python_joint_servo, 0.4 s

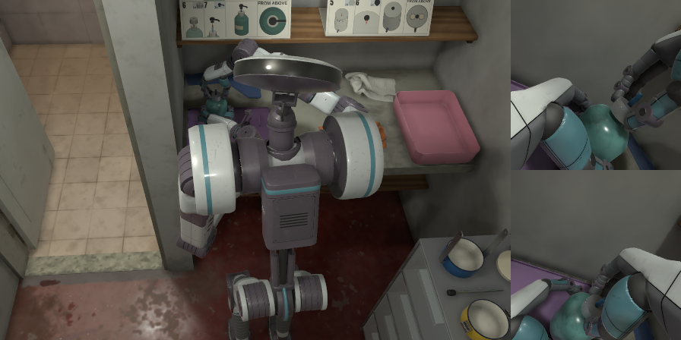R joints 75 20 -57 93 61 -72 -11, 717 110 149, 1 -2 -100, 37 93 -1, 35, tips 21 30 153, 33 86 154, 9 85 154. L joints 26 7 -33 104 -62 -75 150, 712 109 69, 95 -5 -31, -5 -100 0, 82, tips 22 -8 153, 29 -109 154, 6 -111 154. Torso joints 491. Base. Camera -676 232 1480, 59 -13 -80, -16 -99 4
right.servo_j([1.307, 0.346, -0.991, 1.624, 1.063, -1.252, -0.191])
right.gripper.move(0.035)
right.move_thumb(0.021, 0.030, 0.153)
right.move_index(0.033, 0.086, 0.154)
right.move_middle(0.009, 0.085, 0.154)
left.servo_j([0.459, 0.114, -0.570, 1.810, -1.085, -1.306, 2.614])
left.gripper.move(0.082)
left.move_thumb(0.022, -0.008, 0.153)
left.move_index(0.029, -0.109, 0.154)
left.move_middle(0.006, -0.111, 0.154)
torso.move(0.491)
base.move(0.000, 0.000, 0.000)

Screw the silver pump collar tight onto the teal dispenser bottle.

right.servo_j([1.226, 0.315, -0.960, 1.750, 0.644, -1.363, 0.409])
right.gripper.move(0.016)
right.move_thumb(0.023, 0.045, 0.150)
right.move_index(0.032, 0.079, 0.153)
right.move_middle(0.009, 0.080, 0.152)
left.servo_j([0.458, 0.115, -0.570, 1.810, -1.085, -1.306, 2.615])
left.gripper.move(0.067)
left.move_thumb(0.023, -0.024, 0.152)
left.move_index(0.029, -0.100, 0.155)
left.move_middle(0.007, -0.104, 0.154)
